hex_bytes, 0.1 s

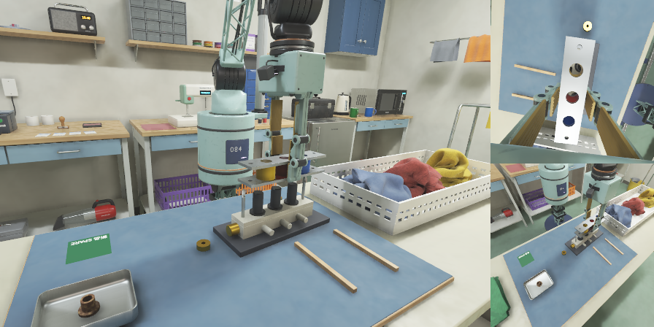R 95 180 587, 1 100 -2, -56 2 83, 51. Base. Camera 354, 1 29 96, 100 -3 0

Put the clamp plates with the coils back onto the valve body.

80982C8358078027FBC3D800800800
